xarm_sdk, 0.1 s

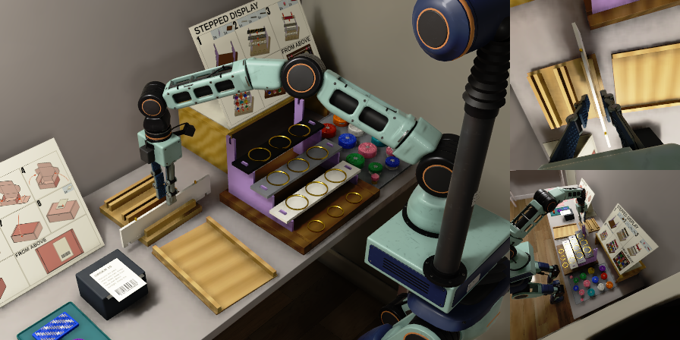R 607 327 106, 0 -1 -100, -100 -3 0, 28. Base. Camera -510 1113 1206, 56 -56 -61, -71 -70 -1
arm.set_servo_cartesian([607.2, 327.4, 106.1, -180.0, -0.4, -88.5])
arm.set_gripper_position(171)
base.move(0.0, 0.0, 0.0)

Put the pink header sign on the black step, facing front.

arm.set_servo_cartesian([607.2, 326.0, 81.0, -179.9, -0.4, -88.5])
arm.set_gripper_position(172)
